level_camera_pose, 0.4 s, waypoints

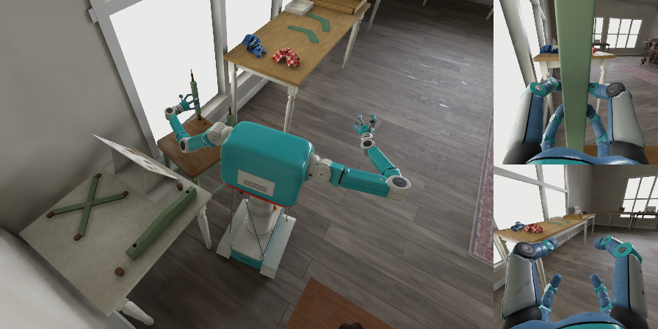R 668 1051 1154, 16 0 99, 70 71 -11, 73, tips 0 -43 123, 43 0 123, 0 43 123, -43 0 123. L -342 1214 1531, 71 0 71, 50 -71 -50, 41, tips 0 26 123, 28 0 122, 0 -28 122, -27 0 122. Base. Camera 1302, 1 78 62, 100 -1 0
R667763538516500599570571489073t500500500i500500500m500500500r500500500 L415804633571500571550429450041t500500500i500500500m500500500r500500500 B500500500

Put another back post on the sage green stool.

L415808633571500571550429450026t501473487i460499474m504540473r536499478
